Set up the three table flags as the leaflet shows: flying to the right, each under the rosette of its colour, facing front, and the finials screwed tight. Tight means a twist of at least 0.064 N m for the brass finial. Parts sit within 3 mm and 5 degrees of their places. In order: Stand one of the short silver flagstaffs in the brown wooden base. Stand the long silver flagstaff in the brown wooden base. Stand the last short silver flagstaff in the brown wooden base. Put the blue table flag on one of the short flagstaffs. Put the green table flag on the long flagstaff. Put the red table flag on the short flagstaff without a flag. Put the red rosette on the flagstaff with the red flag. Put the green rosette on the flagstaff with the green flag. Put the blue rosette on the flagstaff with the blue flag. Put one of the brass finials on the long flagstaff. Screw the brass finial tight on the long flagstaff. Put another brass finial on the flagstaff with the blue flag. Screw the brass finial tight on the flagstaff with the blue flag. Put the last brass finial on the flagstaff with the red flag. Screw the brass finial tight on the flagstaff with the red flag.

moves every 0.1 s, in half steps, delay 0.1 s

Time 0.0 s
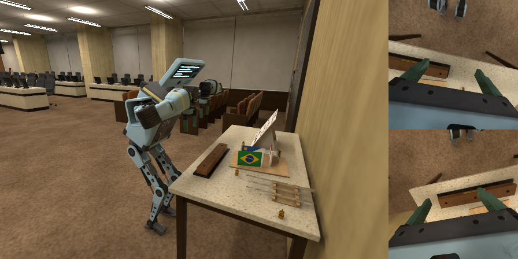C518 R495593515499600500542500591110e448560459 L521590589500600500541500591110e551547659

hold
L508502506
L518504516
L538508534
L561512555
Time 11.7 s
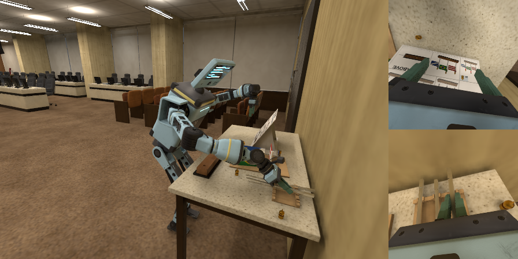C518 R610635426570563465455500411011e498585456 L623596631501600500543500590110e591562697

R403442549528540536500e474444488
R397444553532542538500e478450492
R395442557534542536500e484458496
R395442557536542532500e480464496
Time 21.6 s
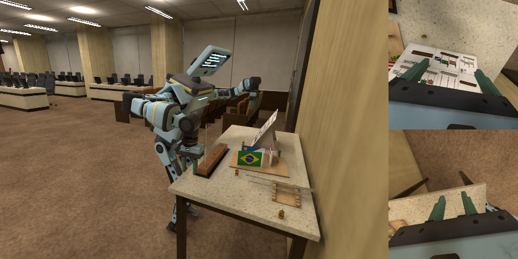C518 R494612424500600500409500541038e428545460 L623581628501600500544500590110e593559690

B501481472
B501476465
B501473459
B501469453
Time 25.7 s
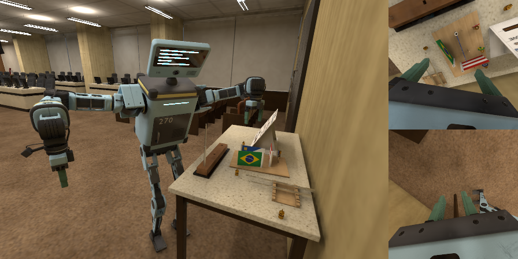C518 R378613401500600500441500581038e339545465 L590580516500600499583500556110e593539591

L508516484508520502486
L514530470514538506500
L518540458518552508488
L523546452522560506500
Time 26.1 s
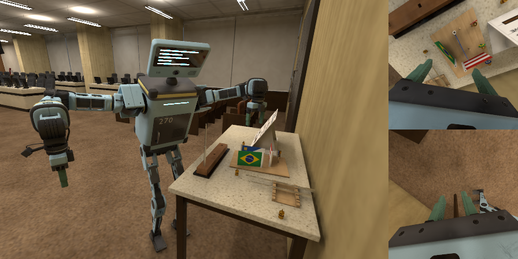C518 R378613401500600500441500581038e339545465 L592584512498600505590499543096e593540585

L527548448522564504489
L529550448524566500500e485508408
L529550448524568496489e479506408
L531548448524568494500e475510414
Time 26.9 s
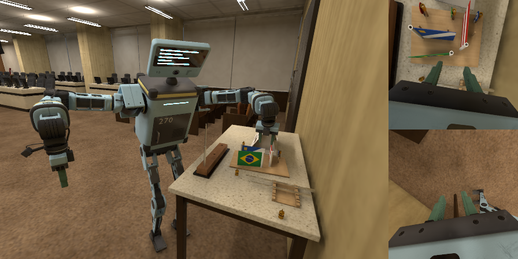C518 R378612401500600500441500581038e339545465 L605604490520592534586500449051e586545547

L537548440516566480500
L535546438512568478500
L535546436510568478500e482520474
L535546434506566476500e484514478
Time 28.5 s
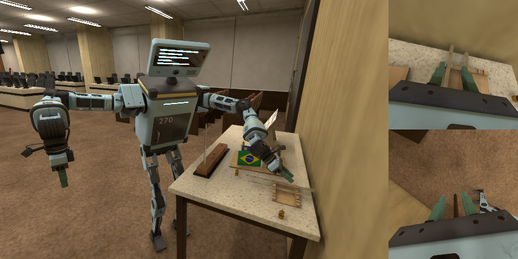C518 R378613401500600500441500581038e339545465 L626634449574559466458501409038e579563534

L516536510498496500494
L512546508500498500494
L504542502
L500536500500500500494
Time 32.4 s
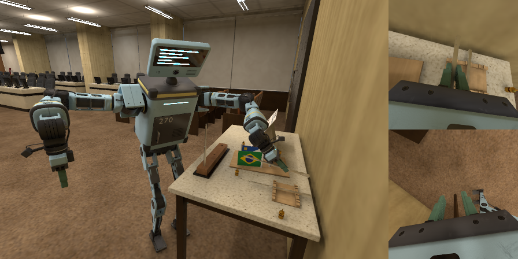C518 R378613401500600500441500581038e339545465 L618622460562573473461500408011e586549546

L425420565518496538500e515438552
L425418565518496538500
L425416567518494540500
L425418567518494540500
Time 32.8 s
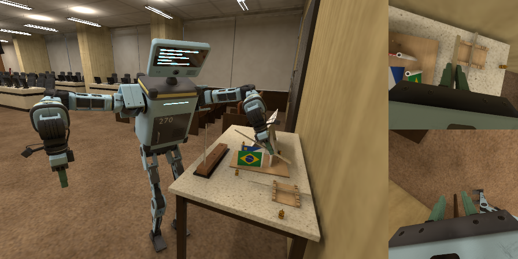C518 R378613401500600500441500581038e339545465 L602605474539591484464500407011e589538558

L423422567518496540500
L421430567518496540500e502472536
L417452571518496540500e504480538
L413480573516496540500e510502542
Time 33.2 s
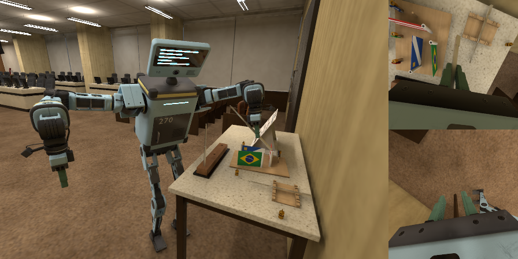C518 R378613401500600500441500581038e339545465 L584589487512599496467500406011e590533566

L409508577516494540500e513518544
L407530581516494542500e513526544
L405540583516496542500
L403544583514496542500
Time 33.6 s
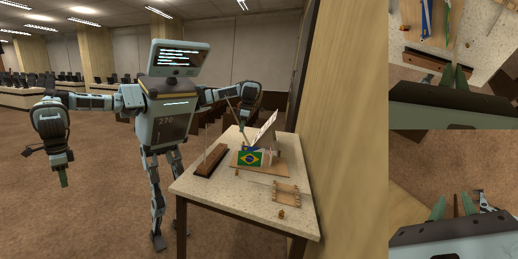C518 R378613401500600500441500581038e339545465 L567591502486599504470500405011e592536574

L403544581514496542500e511542550
L405542581514496540500e507536548
L415542573512496536500
L429544561510496532500
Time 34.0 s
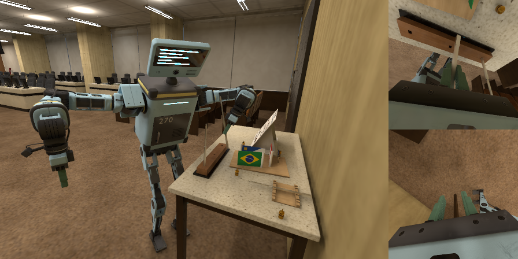C518 R378613401500600500441500581038e339545465 L544601521455588513472500404011e594546586

L456542537508496520500
L480538516504498510500
L496522502
L500508500
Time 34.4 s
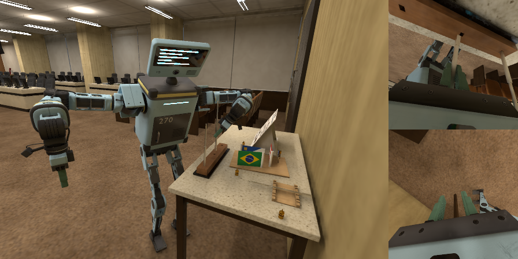C518 R378613401500600500441500581038e339545465 L535610527443581515474500403011e595551589

L500502500
hold
hold
hold
L494506492500498500500
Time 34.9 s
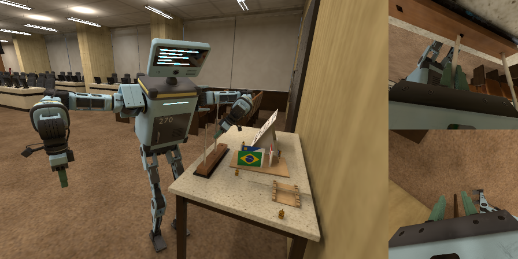C518 R378613401500600500441500581038e339545465 L535610527443581515474500403011e595551589

L490512486500494500500
L492514488
L496512496
L498512500
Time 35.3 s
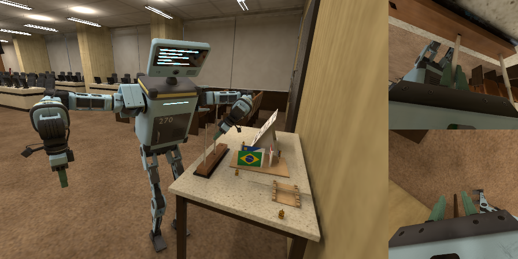C518 R378613401500600500441500581038e339545465 L534613525443581514477500403011e595552586

L500510500
L500506500
Le500494498
L500500500
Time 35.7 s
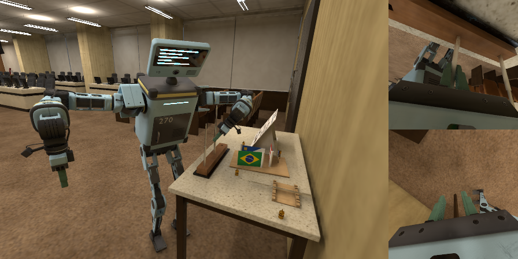C518 R378613401500600500441500581038e339545465 L534614525443581513477500403011e595553586

hold
L500502500
L500514500
L500526500
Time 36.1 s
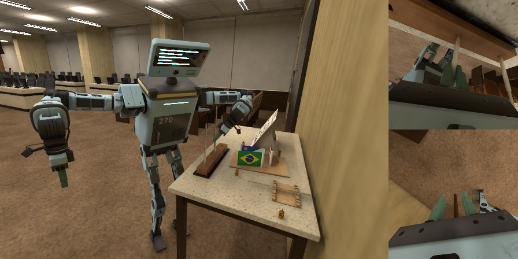C518 R378613401500600500441500581038e339545465 L534615525443581514477500403011e595553586

L500530500
L500528500
L500524500
L500518500
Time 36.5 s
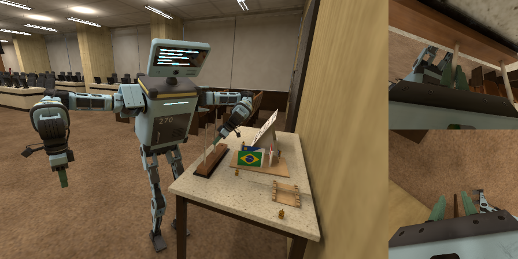C518 R378613401500600500441500581038e339545465 L534621525443581514477500403011e595555585

hold
hold
L500506500500500500527
hold
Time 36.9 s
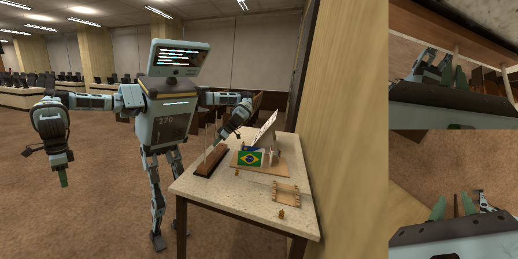C518 R378613401500600500441500581038e339545465 L534622525443581514477500403011e595556584

hold
hold
hold
hold
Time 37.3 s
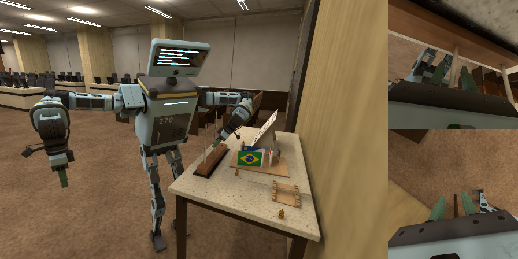C518 R378613401500600500441500581038e339545465 L534623525443581514477500403038e595556584

L502498500
L514492498
L530486492
L550478479498500496500e500484502
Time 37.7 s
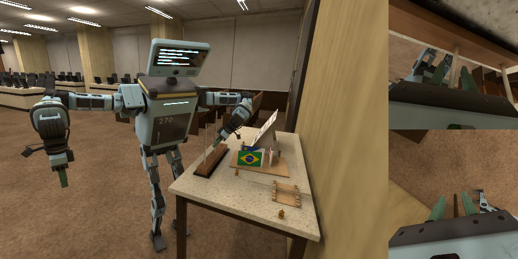C518 R378613401500600500441500581038e339545465 L535623525443581514477500403038e595556585

L570474463498502488500e500476490
L579476439494504474500e498472464
L581478419490504464500e497468446
L581482407487506456500e493464436
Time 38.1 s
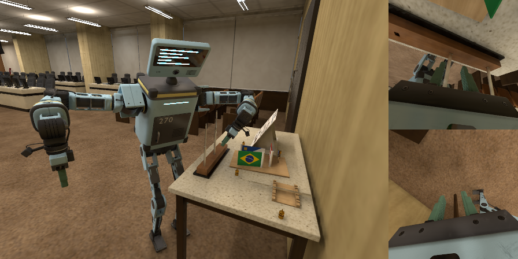C518 R378613401500600500441500581038e339545465 L551617515454588512475500403038e595550579

L583482401485506452500e487462428
L585480399485506450500e483462428
L583484401485506452500e481472430
L583492401483506452500e479480432
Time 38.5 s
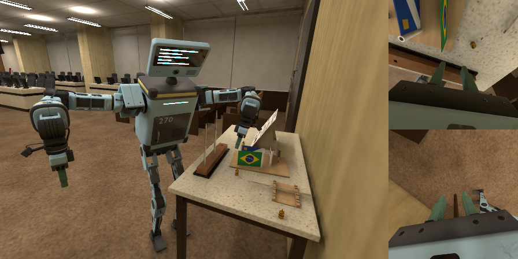C518 R378613401500600500441500581038e339545465 L570613494488599504471500404038e592542564

L581502401483506452500e477488434
L581518401483508452500e475498432
L577534405481508452500e475510434
L577544407479506452500
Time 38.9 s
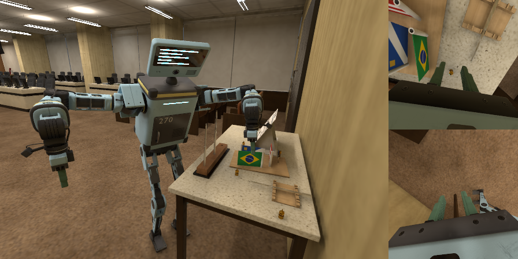C518 R378613401500600500441500581038e339545465 L588615474522597493466501406038e587542549

L575550407479506452500
L573554407479508452500
L571554407479508454500e459552432
L569552411479506456500e451560429
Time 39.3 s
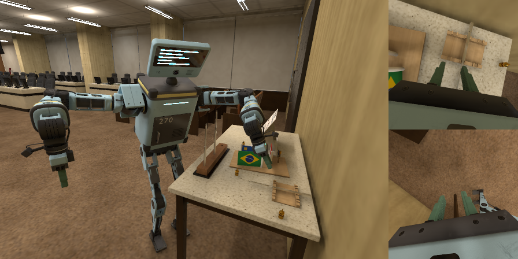C518 R378613401500600500441500581038e339545465 L603623457550584480463500407038e582548538

L563546417480506458500e449578439
L545536439484506468500e460576462
L526524462488504480500e472552478
L514510482e486526490
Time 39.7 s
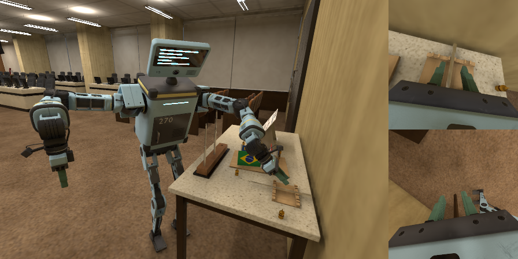C518 R378613400500600500441500581038e339545465 L618633439572562468459501409038e571565524

L502506494498502496500
hold
hold
hold
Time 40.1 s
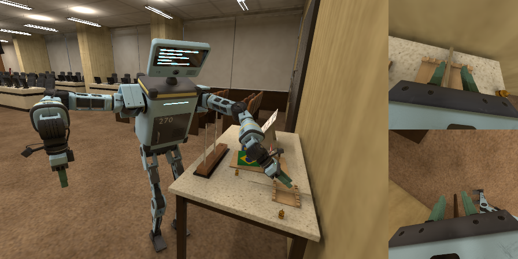C518 R378613401500600500441500581038e339545465 L618634438574559466458500409038e570566524

hold
L500502500
L502502500
hold
hold
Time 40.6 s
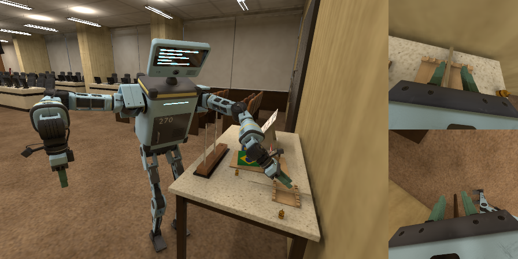C518 R378613401500600500441500581038e339545465 L619634438574559466458500409038e570567524

hold
L510518506500498500503
L518536512500496500494
L514546510
L504544504500498500494
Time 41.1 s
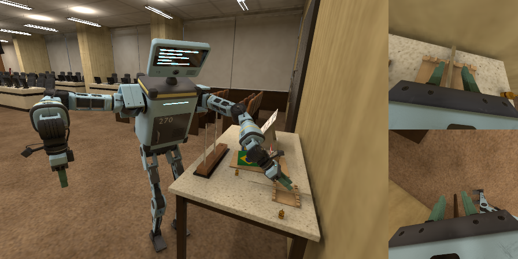C518 R378613401500600500441500581038e339545465 L621639439574559468460500409033e569571524

L500536500500500500496
L500524500
L500512500
L500504500
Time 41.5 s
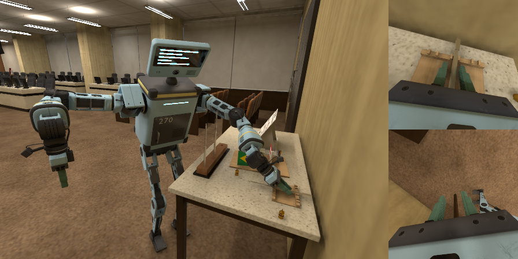C518 R378613401500600500441500581038e339545465 L621646439574559468460500409028e566576523

hold
hold
hold
L500500500
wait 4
L500498500
hold
hold
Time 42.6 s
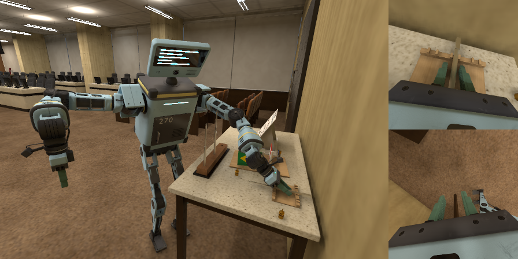C518 R378613401500600500441500581038e339545465 L621646439574559468460500409028e566576523

hold
L500500500500500500494
hold
L500500500500500500494
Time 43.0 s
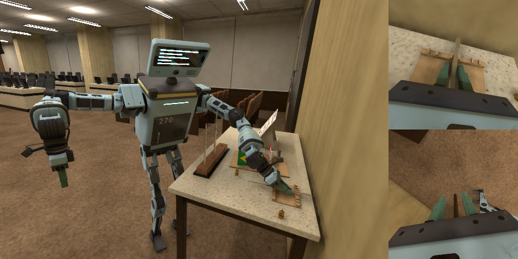C518 R378613401500600500441500581038e339545465 L621646439574559468460500409022e566576523

hold
L500500500500500500494
hold
L500500500500500500496
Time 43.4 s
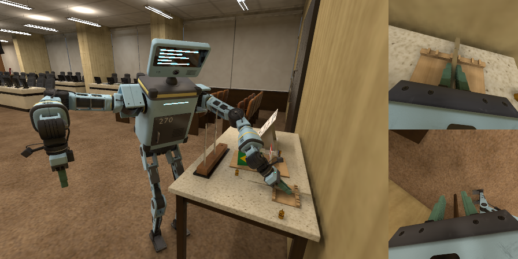C518 R378613401500600500441500581038e339545465 L621646439574559468460500409011e566576523

hold
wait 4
L500490500
L500478500
L500458500
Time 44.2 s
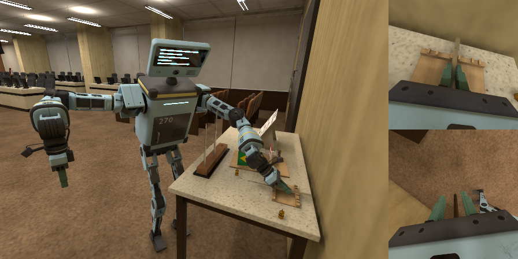C518 R378613401500600500441500581038e339545465 L621645440574559468460500409011e567574523

L496442504500500502500
L490432524504498508500e542430528
L479432548508498516500
L469432572512498524500
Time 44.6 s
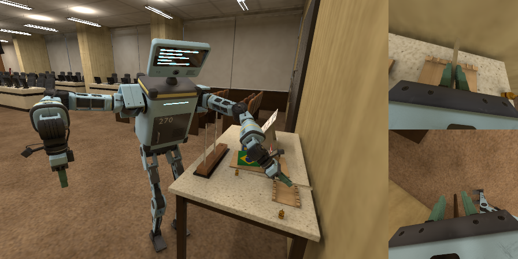C518 R378613400500600500441500581038e339545465 L619632443572562469460500408011e576561530

L461432586514496530500
L457434591516496532500
L455434593516496534500e539438582
L453432595516496534500e531442582
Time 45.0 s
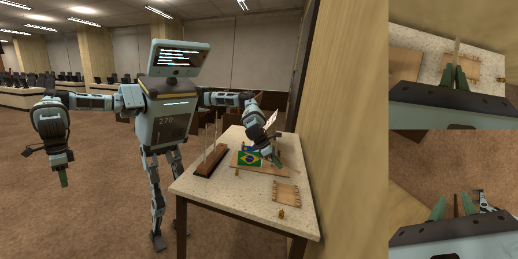C518 R378613401500600500441500581038e339545465 L610618461557579477462500407011e587546547

L453432595516496534500e525452580
L455434593516498534500e521464580
L455434593516498534500e517470578
L453432593516496534500e513476574
